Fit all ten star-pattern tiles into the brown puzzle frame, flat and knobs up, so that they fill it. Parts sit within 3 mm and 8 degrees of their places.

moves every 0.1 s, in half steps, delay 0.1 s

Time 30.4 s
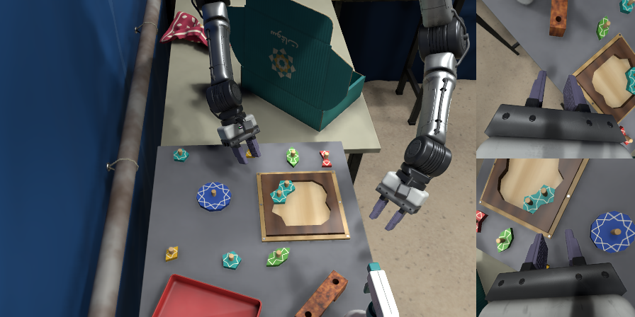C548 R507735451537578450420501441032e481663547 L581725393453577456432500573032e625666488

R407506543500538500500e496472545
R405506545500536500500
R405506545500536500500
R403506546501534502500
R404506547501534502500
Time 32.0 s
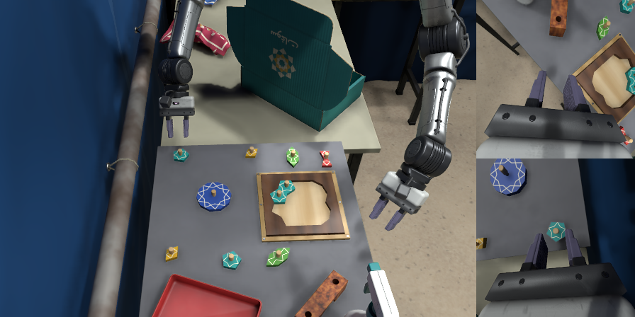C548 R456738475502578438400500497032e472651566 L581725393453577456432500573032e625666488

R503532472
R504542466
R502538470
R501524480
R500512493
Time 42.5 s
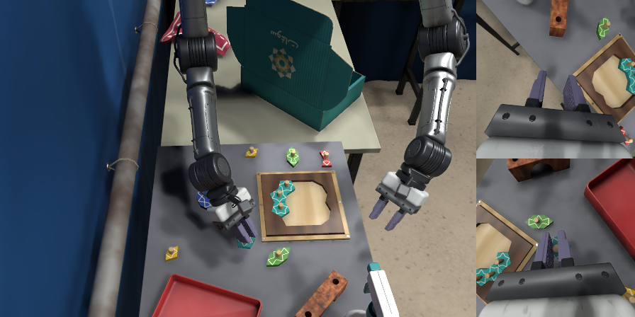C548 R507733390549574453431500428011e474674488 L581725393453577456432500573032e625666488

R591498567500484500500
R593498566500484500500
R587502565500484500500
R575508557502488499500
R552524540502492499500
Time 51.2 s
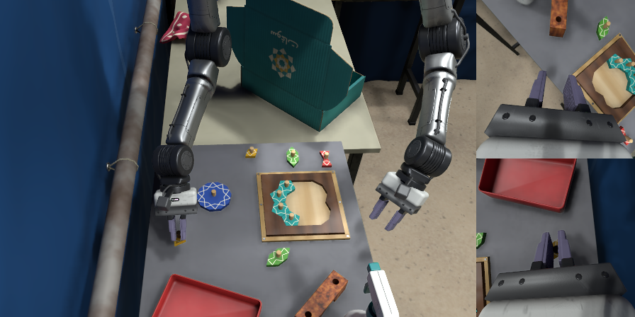C548 R466734390507574433401500489011e480675497 L581725393453577456432500573032e625666488

R577500546500462500500
R573500546500460500500
R569500544500462500500
R568500542500462500500
R568500542500462500500e468500521
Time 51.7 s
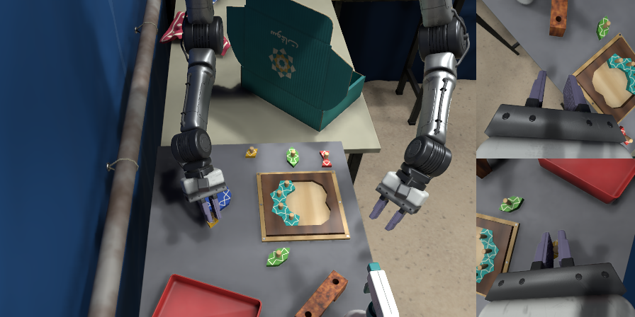C548 R486733403529574440410499456011e476675509 L581725393453577456432500573032e625666488

R566500543499462498500e468500516
R563500543499462498500
R565500542500462500500
R565498542500462500500
R565498542500462500500
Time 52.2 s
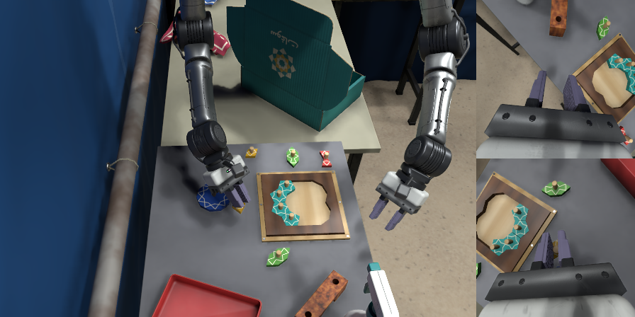C548 R503733414548574453430499428011e470675513 L581725393453577456432500573032e625666488

R566498543500462500500
R569498544502462499500
R570498545502462499500
R569500548500462500500e494502490
R574500552500462500500
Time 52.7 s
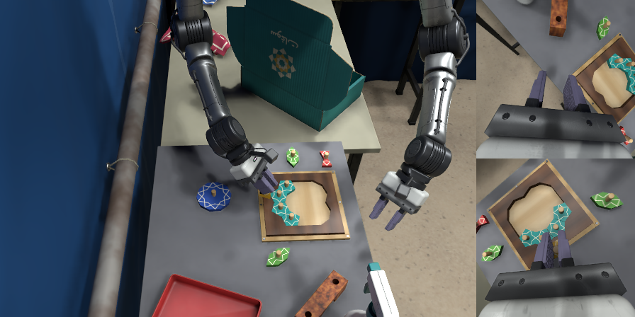C548 R521733426561574472459500409011e468675513 L581725393453577456432500573032e625666488

R577500553500462500500
R577504553500466500500
R569512548500470500500
R548526533502480499500
R527540516502488499500
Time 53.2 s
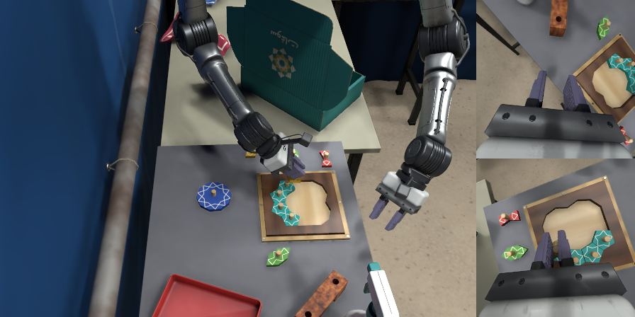C548 R541734439566574493490499400011e471675510 L581725393453577456432500573032e625666488

R509540506500494500500
R501530502
R498516501
R500506500
hold
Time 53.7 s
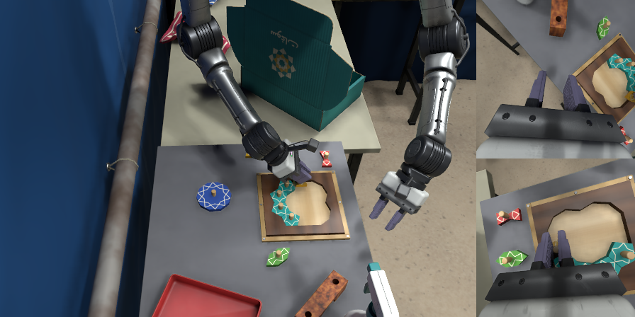C548 R544742442567574497496500400011e474675507 L581725393453577456432500573032e625666488

hold
R500502500
R500504500
R500508500
R500510500
R498512501
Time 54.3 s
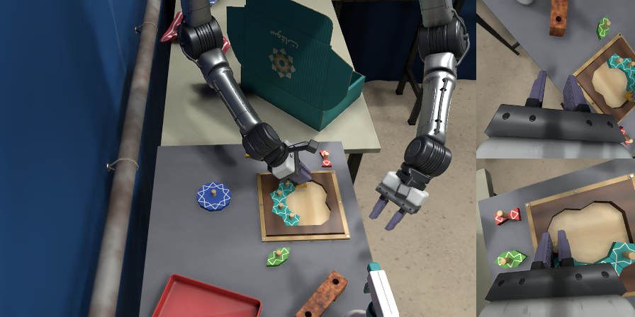C548 R544743442567574497496499400011e474675507 L581725393453577456432500573032e625666488

R497512502
R497510502
R498508501
hold
hold
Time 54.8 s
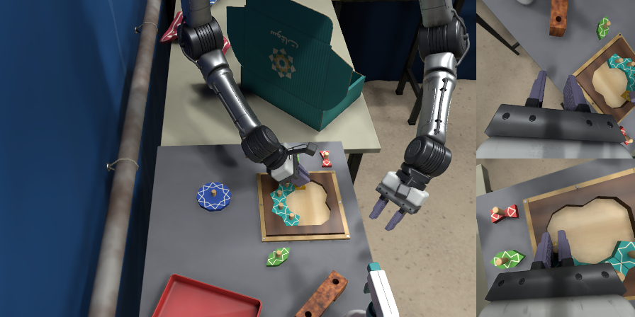C548 R544746442567574497496499400011e474675506 L581725393453577456432500573032e625666488

R502500499500500500510
R502500499500500500507
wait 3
R500500500
R500498500
R498488501
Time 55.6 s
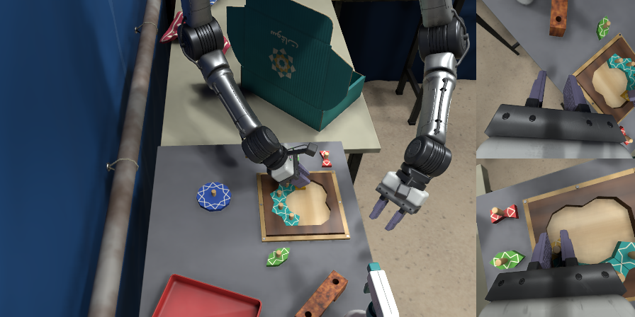C548 R544746442567574497496500400018e475675506 L581725393453577456432500573032e625666488

R498476501
R497456502500504500500
R494442506500506500513
R479452519501510502500
R461474532501514502500e466492555
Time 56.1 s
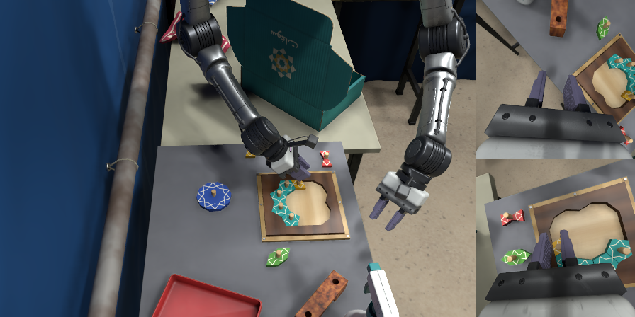C548 R543737442567574495494499400018e473675511 L581725393453577456432500573032e625666488

R442494550501518502500e458488572
R429506560501522502500
R422510567501526502500
R420512568499528503500
R422512567500528504500
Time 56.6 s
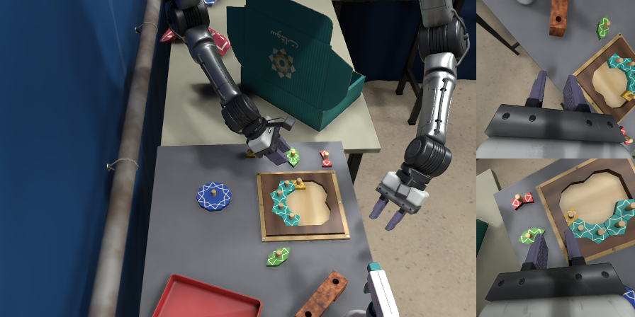C548 R528735455564575485476500403031e464671531 L581725393453577456432500573032e625666488

R422512564500526504500
R427510561501522502500
R435508554501518502500
R454506539501512502500
R473504525500508500500
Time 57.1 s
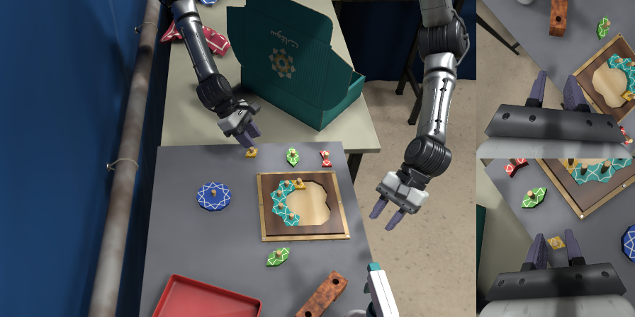C548 R508737472557577472456500410031e456661551 L581725393453577456432500573032e625666488

R488502510
hold
hold
hold
R507508496500500500490
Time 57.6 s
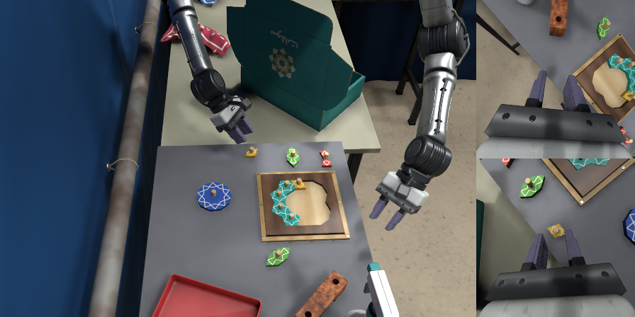C548 R504738475556577470453500412031e454659554 L581725393453577456432500573032e625666488

R516520492
R526532485
R531542485e522522467
R527536487e518520469
R520524490e513514480
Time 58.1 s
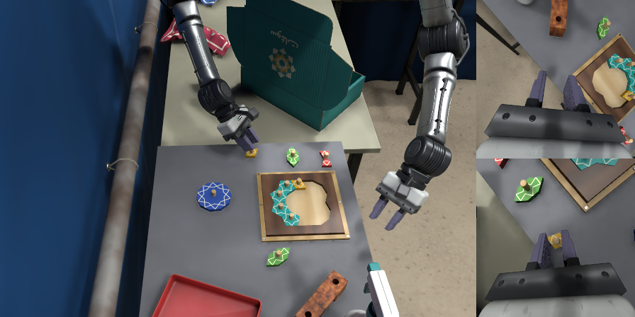C548 R510745472556577470453500412021e458662549 L581725393453577456432500573032e625666488

R509512496
hold
hold
R500500500500500500478
hold
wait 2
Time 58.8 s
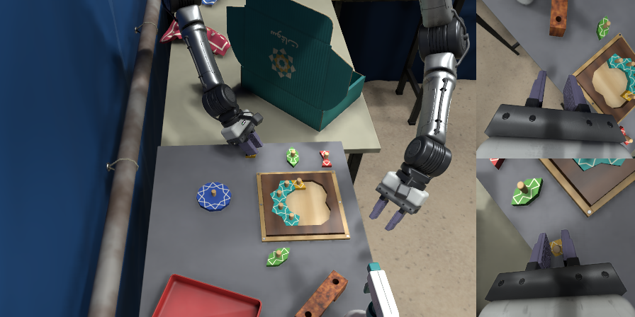C548 R512747471556577470453500412021e459664546 L581725393453577456432500573032e625666488

hold
hold
hold
hold
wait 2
R500488500
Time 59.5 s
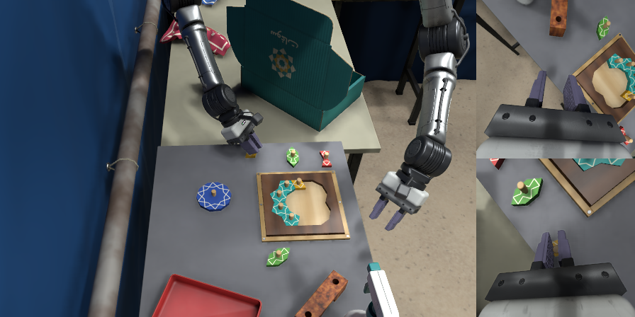C548 R512747471556577470453500412011e459664546 L581725393453577456432500573032e625666488

R500472500
R503450493
R510436482
R524446456
R538464433
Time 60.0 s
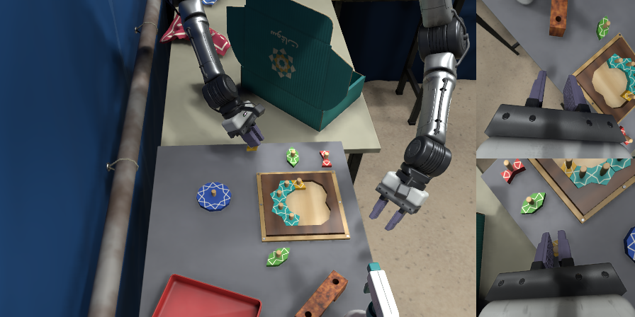C548 R513738470556577470453500412011e461662550 L581725393453577456432500573032e625666488

R548482412
R549494406e547536425
R553498404e546534416
R553498404e547528415
R554496403e551522413
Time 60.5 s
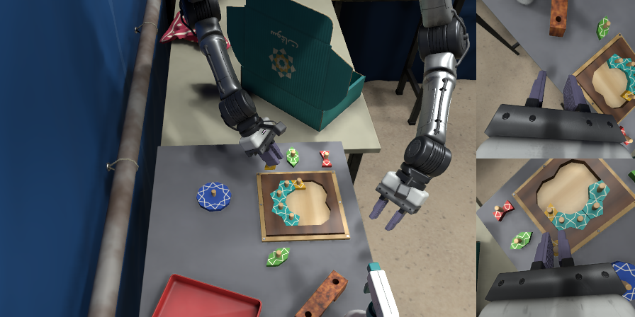C548 R524733448556577470452500412011e473670535 L581725393453577456432500573032e625666488

R551496403e549518409
R553498404e545512407
R552500407e544506405
R548502412e540500410
R541508424e520498413
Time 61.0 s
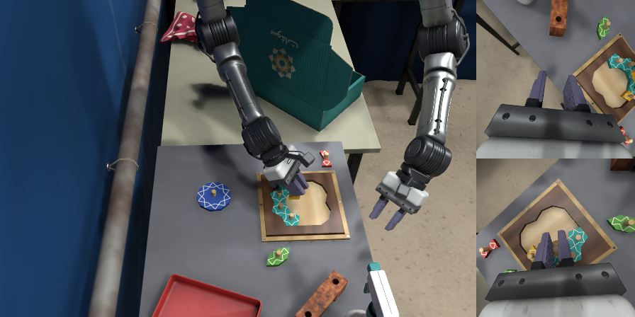C548 R540733420556577470453500412011e486674510 L581725393453577456432500573032e625666488

R527526449e497498428
R512542474e491498449
R503544493e496498472
R502532499e500498486
R500516500e500500493
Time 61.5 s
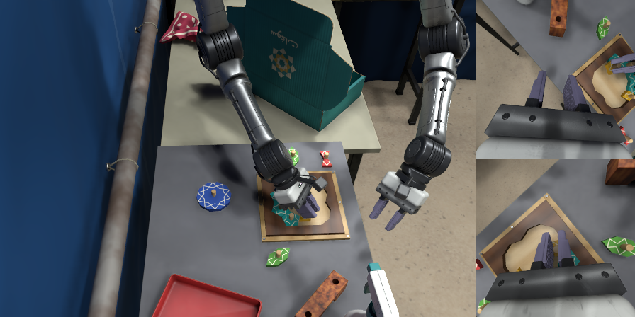C548 R545741410556577470452500412011e488673493 L581725393453577456432500573032e625666488

hold
hold
hold
R498504501500502500500
R498506501
R501510502
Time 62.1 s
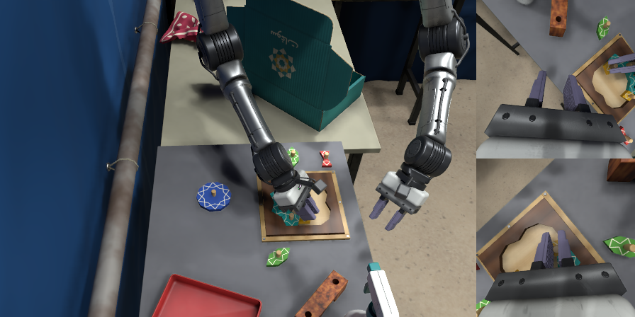C548 R545743410556577469452500412011e488673492 L581725393453577456432500573032e625666488

R500512500
R499512498
R497510495
R498508497
R499506498
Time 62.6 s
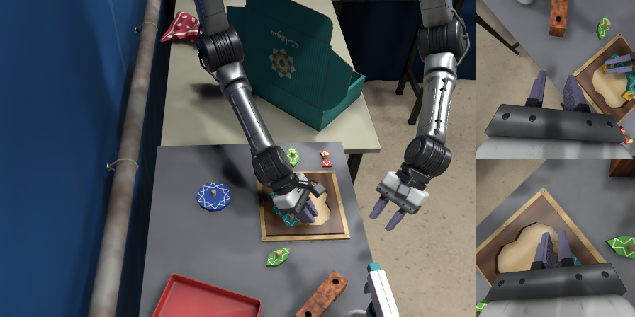C548 R544746410556577469452500412011e488673491 L581725393453577456432500573032e625666488

hold
R500502500
hold
hold
R500502500500500500510
R500502500500500500507
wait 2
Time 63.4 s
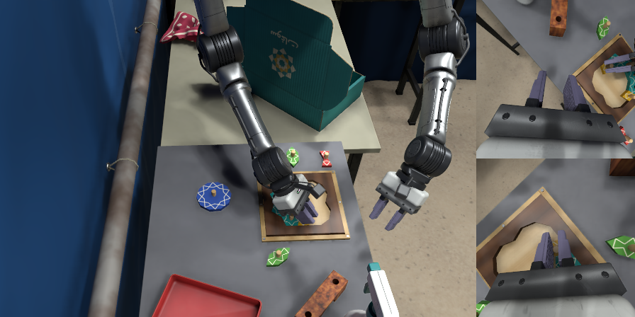C548 R544746410556577469452500412015e488673490 L581725393453577456432500573032e625666488

R500492500
R500480500
R497462502500502500500
R494442502500506500500
R478444510500510500513
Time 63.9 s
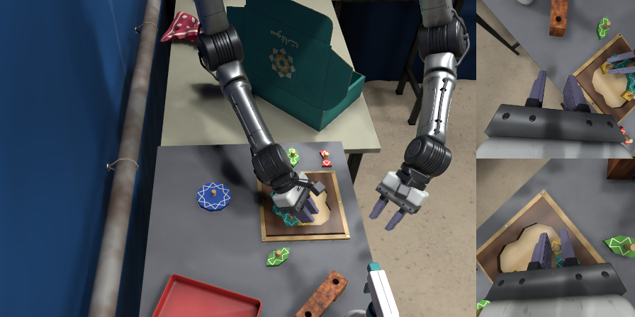C548 R544742410555577469451500413018e488673493 L581725393453577456432500573032e625666488

R455466519500512500500e477506553
R427488530500518500500e464506562
R408502538500524500500
R401508542499526498500
R398510544499528498500
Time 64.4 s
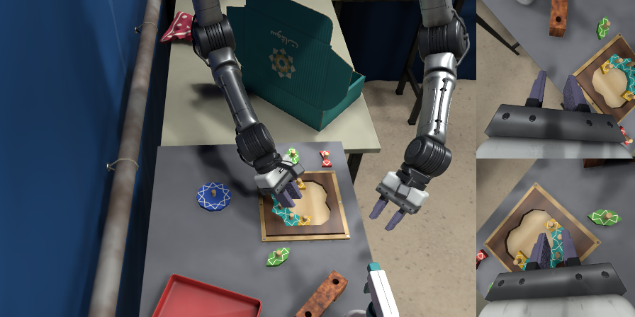C548 R530734416550577461439500421027e482675508 L581725393453577456432500573032e625666488

R397508543500530500500
R397510543500530500500e471488569
R397510543500530500500e467486564
R395508544500530500500e467484559
R401508542498526501500
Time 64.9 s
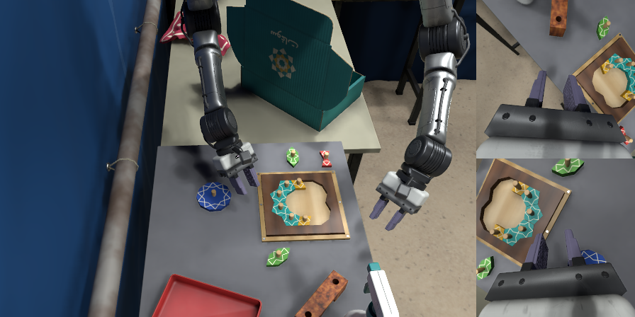C548 R503736428539577449420500439031e474672527 L581725393453577456432500573032e625666488

R409508540498522501500
R425506532500516500500
R449504521500510500500
R473502510
R490502506500502500500
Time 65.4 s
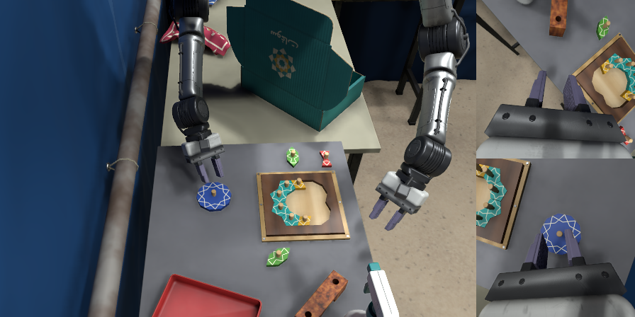C548 R481738437529576443411500454031e467668538 L581725393453577456432500573032e625666488

hold
hold
hold
R505508492500500500490
R509518485
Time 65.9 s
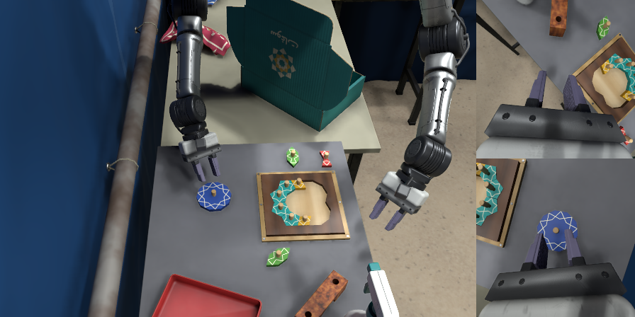C548 R480738438529576442411500455031e466668539 L581725393453577456432500573032e625666488

R514532474
R517542470
R515536471
R511524481
R505512492
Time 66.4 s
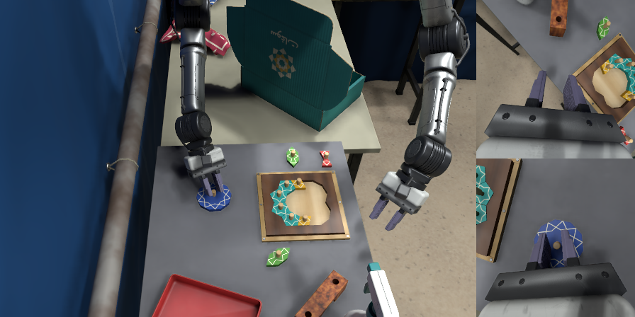C548 R484747431529576442411500455021e468671530 L581725393453577456432500573032e625666488

hold
hold
R500500500500500500478
hold
hold
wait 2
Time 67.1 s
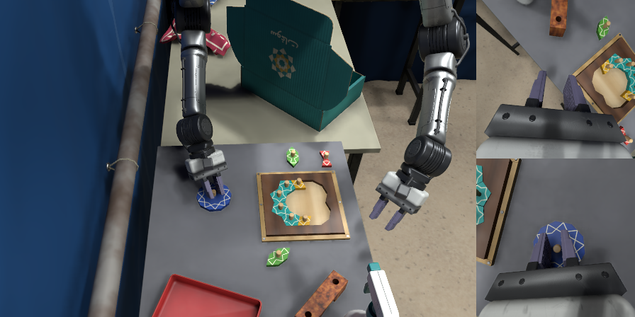C548 R484748430529576442411500455015e468672528 L581725393453577456432500573032e625666488

hold
R499498498
R499486498
R502470499500498500500e496496512
R510450501500494500500
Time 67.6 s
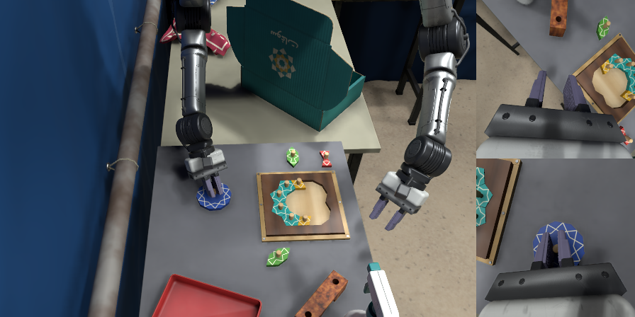C548 R484746430529576442411500455011e469672529 L581725393453577456432500573032e625666488

R523436499500490500500
R553446494500484500500
R583466492500478500500
R603482491499474498500e525508479
R611492491499472498500e524508470
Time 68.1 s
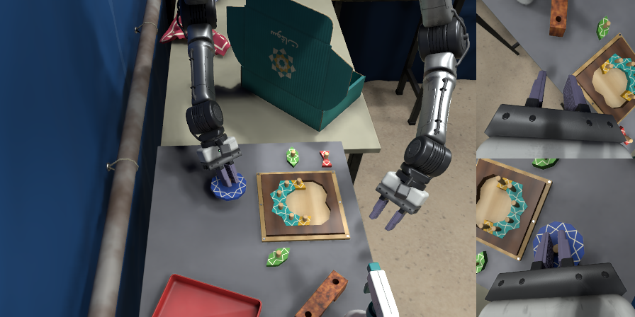C548 R497733429536576447418500443011e472671531 L581725393453577456432500573032e625666488

R612498490500470500500e526510462
R615498490500468500500e530508457
R615498490500470500500e533508455
R613498491500472500500
R606502491500474500500
